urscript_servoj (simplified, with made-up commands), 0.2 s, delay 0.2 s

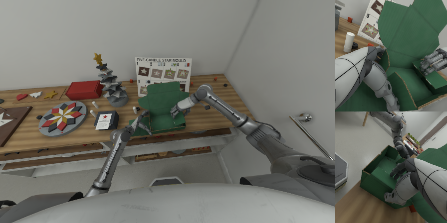R joints 29 37 -34 105 80 -76 -51, 547 -127 66, 1 9 -100, -13 99 9, 55, tips 15 27 134, 24 99 135, 6 97 134, -11 88 131. L joints -4 12 -17 109 53 -40 28, 528 64 35, 6 -90 -42, -100 -5 -3, 104, tips 6 36 117, 24 -138 116, 6 -135 119, -11 -133 119. Torso joints 843. Base. Head -4 53. Camera 128 -6 692, 59 -4 -80, -8 -100 0
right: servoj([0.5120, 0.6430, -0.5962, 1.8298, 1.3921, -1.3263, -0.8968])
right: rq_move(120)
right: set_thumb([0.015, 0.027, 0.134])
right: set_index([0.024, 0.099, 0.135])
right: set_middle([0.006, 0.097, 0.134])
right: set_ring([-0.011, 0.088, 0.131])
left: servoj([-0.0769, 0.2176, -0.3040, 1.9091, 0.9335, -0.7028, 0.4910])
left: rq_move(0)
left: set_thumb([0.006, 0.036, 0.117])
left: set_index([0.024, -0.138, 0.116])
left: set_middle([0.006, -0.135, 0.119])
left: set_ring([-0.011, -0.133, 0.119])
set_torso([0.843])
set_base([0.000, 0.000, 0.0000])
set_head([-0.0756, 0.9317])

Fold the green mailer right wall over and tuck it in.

right: servoj([0.5137, 0.6416, -0.6017, 1.8308, 1.3854, -1.3283, -0.8896])
right: rq_move(158)
right: set_thumb([0.018, 0.040, 0.130])
right: set_index([0.024, 0.097, 0.135])
right: set_middle([0.007, 0.094, 0.134])
right: set_ring([-0.011, 0.090, 0.131])
left: servoj([-0.0738, 0.2183, -0.3009, 1.9106, 0.9297, -0.7082, 0.4997])
left: set_thumb([0.005, 0.031, 0.120])
left: set_index([0.025, -0.134, 0.118])
left: set_middle([0.006, -0.134, 0.119])
left: set_ring([-0.011, -0.132, 0.119])
set_base([0.000, 0.000, -0.0002])
set_head([-0.0738, 0.9308])
